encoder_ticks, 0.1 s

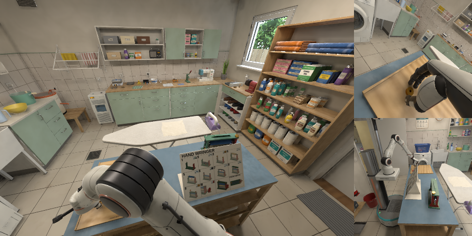R joints -58 34 107 -77 27 92, 451 514 38, 1 0 -100, 93 37 0, 33, tips 22 40 177, 34 93 178, 9 94 178, -14 57 94, -30 55 84. Torso joints 587. Base. Camera 29 140 816, 83 -18 -53, -21 -98 0
1383,2430,3263,1177,2350,3100,33,22,40,177,34,93,178,9,94,178,-14,57,94,-30,55,84,587,0,0,2048

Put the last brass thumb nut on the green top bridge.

1384,2437,3263,1165,2348,3113,33,21,39,177,34,93,178,9,93,178,-14,57,94,-30,55,84,587,0,0,2048
